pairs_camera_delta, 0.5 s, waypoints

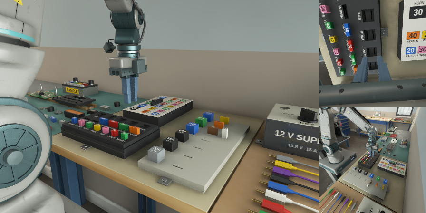R -86 -25 645, 0 96 29, 56 -24 79, 18. Base. Camera 275, 0 -96 -29

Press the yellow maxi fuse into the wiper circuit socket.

position x=+202 y=+5 z=+35 rotation rx=-0.2 ry=+0.1 rz=-0.2 | base forward=+0 left=+0 turn_left=+0.0
